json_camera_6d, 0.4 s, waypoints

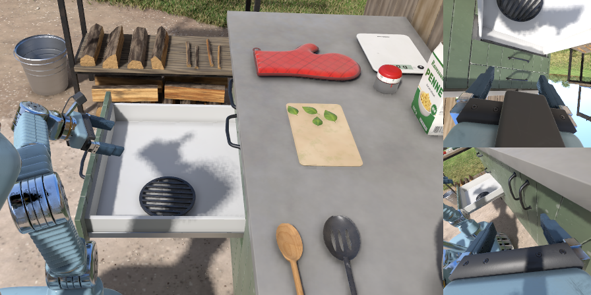R -14 452 648, 28 -19 94, 91 35 -21, 94. L -293 -26 1263, 74 18 65, -39 -68 63, 94. Camera 1138, 6 -75 -66
{"right": {"position": [-0.014, 0.452, 0.648], "rotation": [0.289, -0.919, -0.269, 0.915, 0.348, -0.206], "gripper": 0.094}, "left": {"position": [-0.293, -0.026, 1.263], "rotation": [-0.551, 0.714, 0.432, -0.388, -0.677, 0.625], "gripper": 0.094}}

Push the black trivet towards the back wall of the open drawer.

{"right": {"position": [-0.013, 0.452, 0.648], "rotation": [0.288, -0.919, -0.268, 0.914, 0.347, -0.208], "gripper": 0.094}, "left": {"position": [-0.281, 0.061, 1.389], "rotation": [-0.819, 0.473, 0.325, -0.103, -0.678, 0.728], "gripper": 0.094}}
